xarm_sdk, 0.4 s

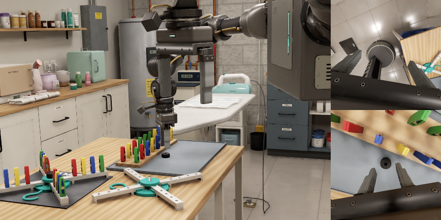R 444 -469 59, 0 0 -100, 26 -97 0, 46. L 383 312 355, 0 0 -100, 60 -80 0, 110. Base. Camera 400 1124 469, 2 -98 -17, -100 -2 -3
right.set_servo_cartesian([444.1, -468.8, 59.3, -179.9, 0.1, 14.8])
right.set_gripper_position(354)
left.set_servo_cartesian([383.5, 311.7, 354.6, 180.0, 0.2, 36.8])
left.set_gripper_position(850)
base.move(0.0, 0.0, 0.0)

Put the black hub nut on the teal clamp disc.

right.set_servo_cartesian([444.2, -467.7, 40.3, -180.0, 0.1, 14.9])
left.set_servo_cartesian([383.4, 311.6, 354.7, 180.0, 0.1, 36.8])
